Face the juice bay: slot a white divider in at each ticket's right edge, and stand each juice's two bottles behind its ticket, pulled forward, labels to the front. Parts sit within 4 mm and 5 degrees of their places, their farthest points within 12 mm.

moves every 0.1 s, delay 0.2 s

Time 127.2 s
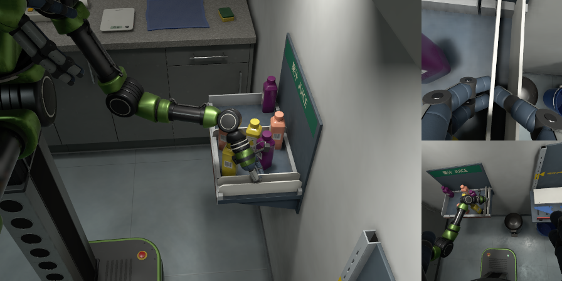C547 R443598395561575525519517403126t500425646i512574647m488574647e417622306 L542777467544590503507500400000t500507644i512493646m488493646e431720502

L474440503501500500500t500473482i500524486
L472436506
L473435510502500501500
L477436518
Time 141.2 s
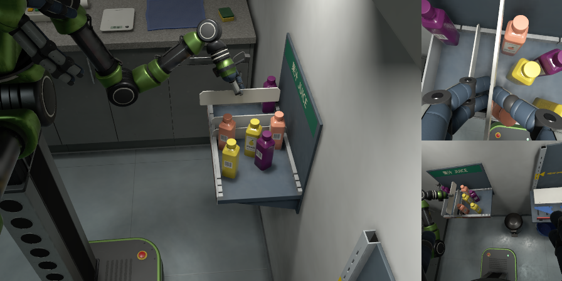C547 R442598395561575525519517403126t500425646i512574647m488574647e417622306 L528734529542590510512506401000t500507644i512493646m488493646e428721518

L514519563502501499500
L513520556502501499500
L510519546502501499500
L507515531
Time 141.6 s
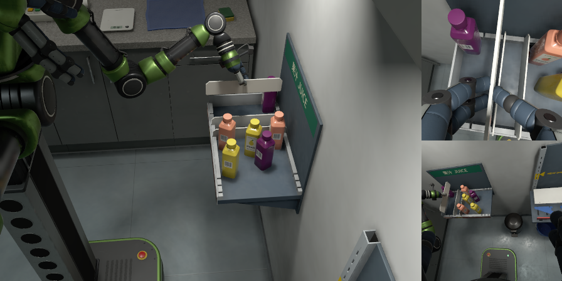C547 R443598395561575525519517403126t500425646i512574647m488574647e417622306 L533740549543590511511507401000t500507644i512493646m488493646e433718526

L503508517
L500503507501500500500
Lt500473483i500526485m500524487
hold
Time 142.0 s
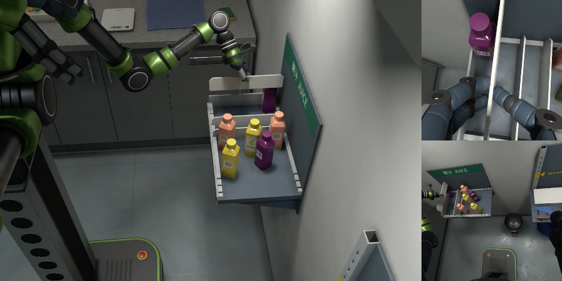C547 R443598395561575525519517403126t500425646i512574647m488574647e417622306 L535744557543589512511508401000t500507644i512493646m488493646e435717529

hold
L500505500
L500513500
L500523500
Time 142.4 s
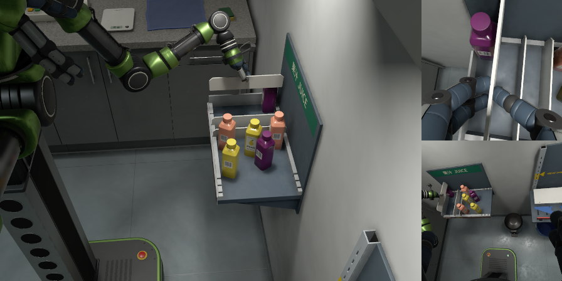C547 R442598395561575525519517403126t500425646i512574647m488574647e417622306 L535745557543589513511509401000t500507644i512493646m488493646e435717529

L500530500
L500536500
L499540501
L499541501
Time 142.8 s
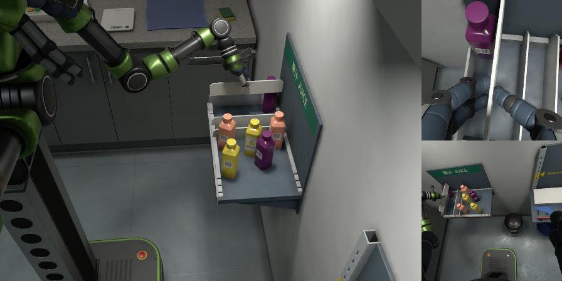C547 R443598395561575525519517403126t500425646i512574647m488574647e417622306 L535754557543589513511509401000t500507644i512493646m488493646e434717528

L500540501
L500536501
L500530500
L499519500
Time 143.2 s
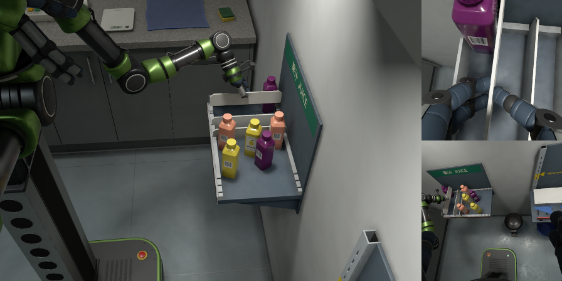C547 R442598395561575525519517403126t500425646i512574647m488574647e417622306 L536767557543589513511509401000t500507644i512493646m488493646e433718527

hold
hold
hold
hold
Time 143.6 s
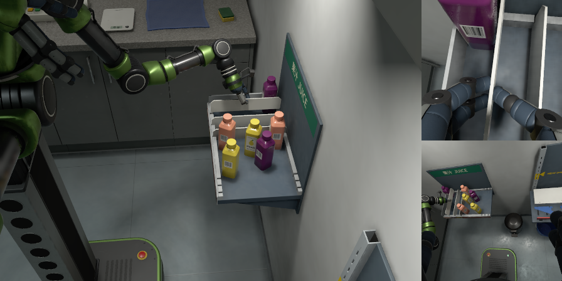C547 R443598395561575525519517403126t500425646i512574647m488574647e417622306 L536772557543589513511509401000t500507644i512493646m488493646e433718527

L498502501
L498504502
L498507502500500501500
L499507501
L499508501
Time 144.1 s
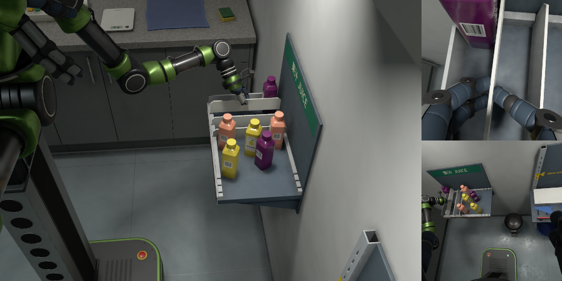C547 R443598395561575525519517403126t500425646i512574647m488574647e417622306 L535774557543590513511509401000t500507644i512493646m488493646e433718527

L499508501
hold
hold
hold
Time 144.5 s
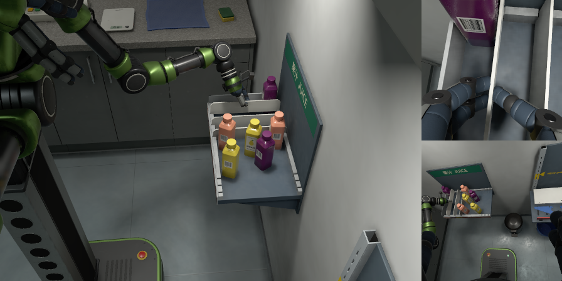C547 R442598395561575525519517403126t500425646i512574647m488574647e417622306 L536776557542590513511509401000t500507644i512493646m488493646e434718528

hold
L498505500
L498509500
L498513500
L498513500
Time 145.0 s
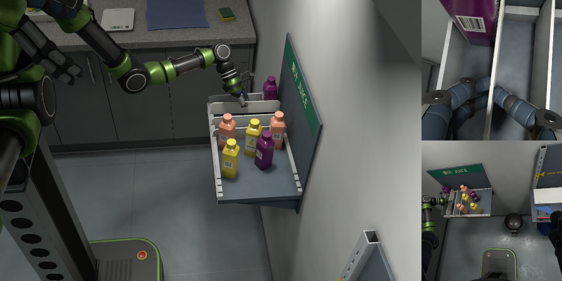C547 R442598395561575525519517403126t500425646i512574647m488574647e417622306 L536777557542590513511509401000t500507644i512493646m488493646e434718528

L498513501
L498511501
Lt500474484i500526484m500525486
hold
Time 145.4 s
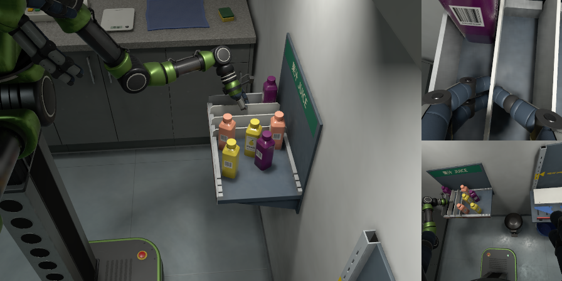C547 R442598395561575525519517403126t500425646i512574647m488574647e417622306 L536780557543590513511509401000t500507644i512493646m488493646e434717528

hold
hold
L498507501t500486493i500514493m500513494
Lt500499500i500501500m500501500
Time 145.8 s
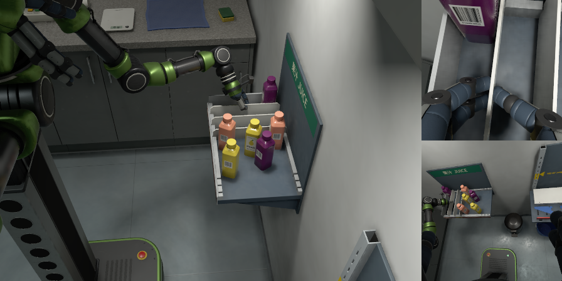C547 R442598395561575525519517403126t500425646i512574647m488574647e417622306 L536780557543589513511509401000t500507644i512493646m488493646e434717528

Lt500501500i500499500m500499500
Lt500503500i500498500m500497500
L500504501500500500500t500503500i500497500m500497500
Lt500506500i500494500m500494500
Lt500507500i500494500
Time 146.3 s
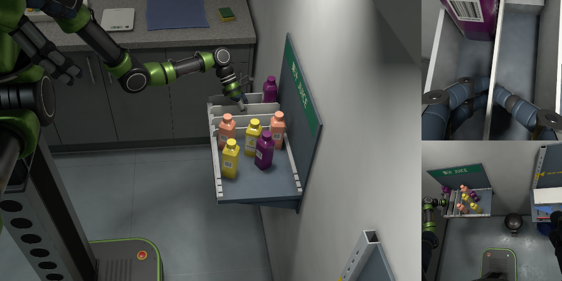C547 R443598395561575525519517403126t500425646i512574647m488574647e417622306 L535782557542590513511509401003t500510644i512490646m488490646e434717528

Lt500505501
L498499500m500498500
hold
Lm500499500
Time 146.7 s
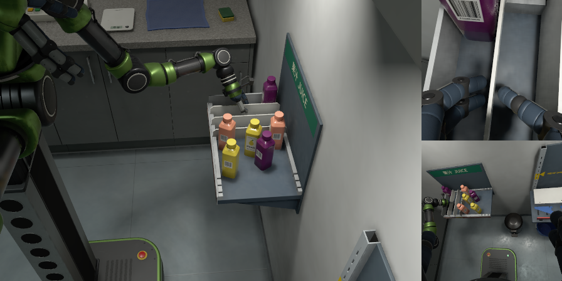C547 R442598395561575525519517403126t500425646i512574647m488574647e417622306 L535782557542590513511509401015t500517645i512485646m488485646e434717528

hold
hold
hold
hold
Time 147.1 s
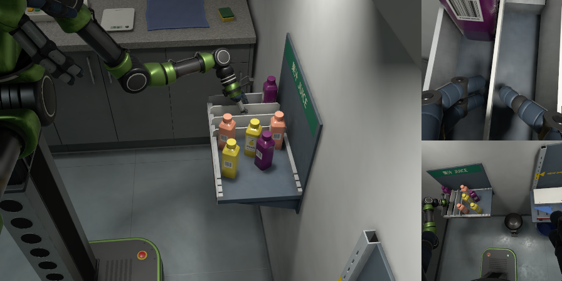C547 R443598395561575525519517403126t500425646i512574647m488574647e417622306 L536782557542590513511509401016t500517645i512484646m488484646e434717528

L498483500500499501500t500509500i500491500m500491500
L498467498501498503500t500514500i500486500m500486500
L496452488502496507500
L491447476503495511500
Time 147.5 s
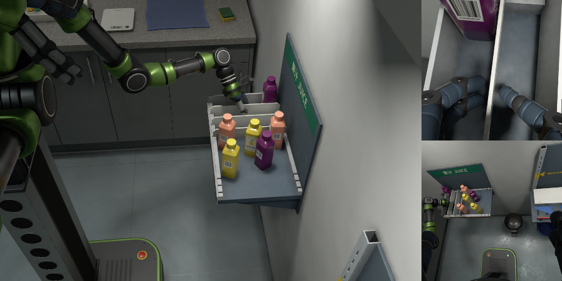C547 R442598395561575525519517403126t500425646i512574647m488574647e417622306 L535780557542590513511509401023t500521646i512481646m488481646e434718527

L487446463503494512500
L484448456502495512500
L482451452501496509500
L481454450499498505500
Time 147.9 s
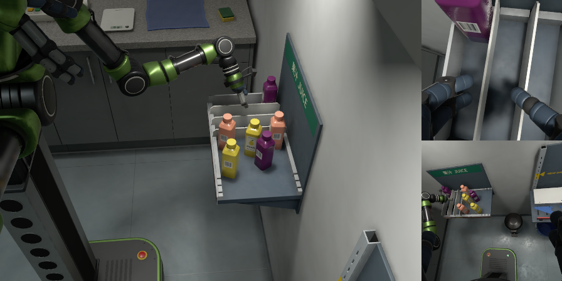C547 R443598395561575525519517403126t500425646i512574647m488574647e417622306 L533763549531593518515514402043t500531645i512471646m488471646e433719523

L479459448497500501500
L475466446495502498500
L471476445493505493500
L467488447491507490500
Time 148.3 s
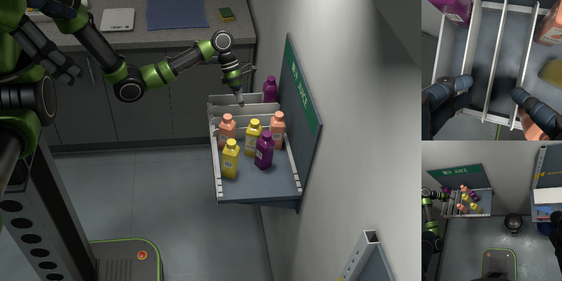C547 R443598395561575525519517403126t500425646i512574647m488574647e417622306 L526748532525595518517514402044t500531645i512470646m488470646e429721517

L471501459491508488500
L478509473492507488500
L488509487495505491500
L494506495
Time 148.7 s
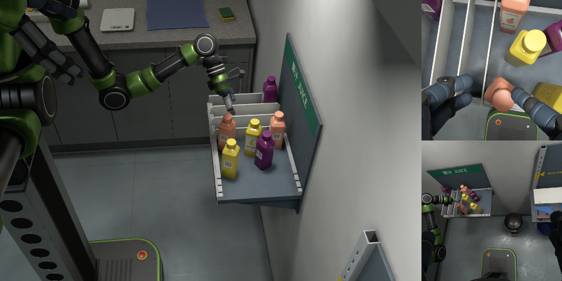C547 R442598395561575525519517403126t500425646i512574647m488574647e417622306 L517744515537593507510504401044t500531645i512470646m488470646e415725513

hold
hold
hold
hold
